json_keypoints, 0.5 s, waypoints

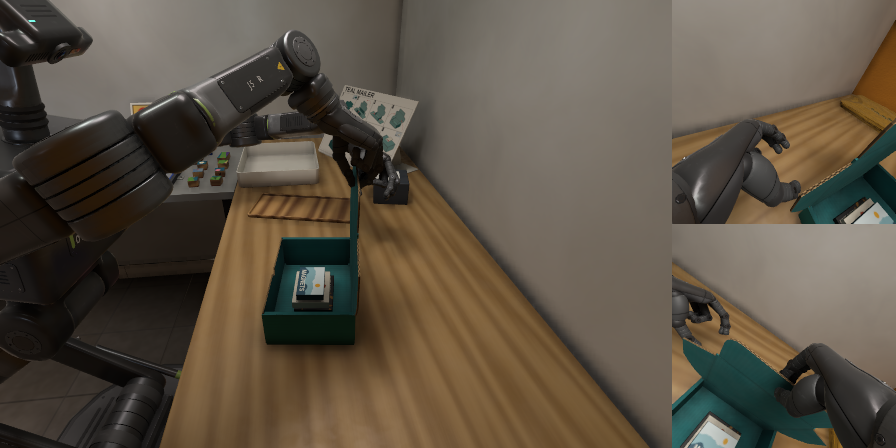R 605 -1 279, 1 1 -100, 100 9 1, 0, tips 15 40 123, 22 52 125, 6 51 124, -10 43 56, -22 42 51. L 653 166 175, -10 -70 -70, -99 14 0, 49, tips 15 -15 124, 24 -79 125, 7 -79 125, -10 -40 66, -22 -39 60. Base. Camera 573 -594 539, -1 86 -51, 100 0 -1
{"right": {"points": [604.5, -2.6, 398.9, 595.4, -2.3, 278.8, 615.3, -0.5, 279.0], "thumb": [15.4, 39.8, 122.7], "index": [21.9, 52.1, 125.3], "middle": [5.8, 51.1, 123.6], "ring": [-10.0, 42.9, 55.6], "little": [-21.7, 41.5, 50.9]}, "left": {"points": [664.9, 250.8, 259.8, 619.0, 171.0, 175.4, 687.6, 161.6, 175.3], "thumb": [15.0, -14.6, 124.3], "index": [23.9, -78.8, 125.3], "middle": [6.6, -78.8, 125.4], "ring": [-9.9, -40.4, 65.8], "little": [-21.6, -39.0, 59.8]}, "base": [0.0, 0.0, 0.000]}

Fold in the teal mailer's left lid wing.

{"right": {"points": [604.8, -0.6, 389.8, 594.8, -1.7, 269.8, 614.7, 0.1, 269.8], "thumb": [18.1, 67.4, 109.3], "index": [19.2, 34.1, 116.4], "middle": [5.1, 41.4, 118.5], "ring": [-10.1, 43.2, 55.4], "little": [-21.3, 41.5, 50.8]}, "left": {"points": [589.1, 252.0, 259.7, 571.7, 161.6, 175.2, 639.8, 175.3, 175.2], "thumb": [15.1, -14.5, 124.3], "index": [24.2, -79.9, 125.3], "middle": [6.6, -80.0, 125.7], "ring": [-10.5, -40.4, 65.9], "little": [-21.2, -38.8, 59.0]}, "base": [-0.1, 0.0, 0.000]}
